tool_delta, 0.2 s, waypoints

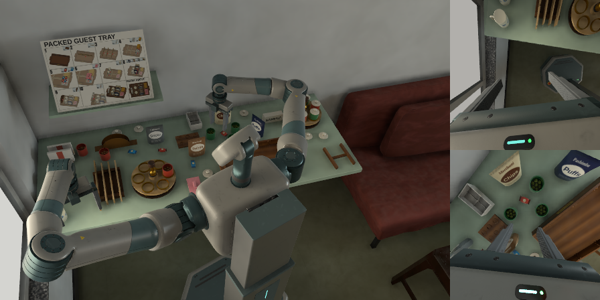R 18 1413 1407, 0 100 0, 82 0 -57, 66. L -482 1268 785, 0 100 0, 84 0 54, 128. Base. Camera 1558, 3 75 66, 100 -4 0

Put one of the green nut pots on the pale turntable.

R571513503501500500500 L500500500500500500500 B500501500
